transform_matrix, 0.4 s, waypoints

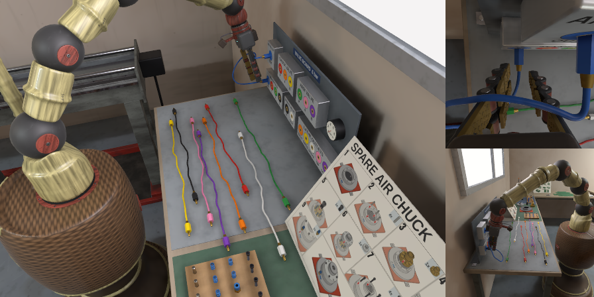R 769 197 875, 20 -22 -96, -16 -97 19, 26. Base. Camera 256 -801 1506, 24 71 -66, 91 -40 -9
matrix: 0.967 -0.163 0.196 0.769 -0.119 -0.968 -0.219 0.197 0.225 0.189 -0.956 0.875; gripper: 0.026
base: 0.000 0.000 0.000

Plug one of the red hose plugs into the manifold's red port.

matrix: 0.927 0.286 0.241 0.714 0.304 -0.952 -0.040 0.205 0.218 0.111 -0.970 0.915
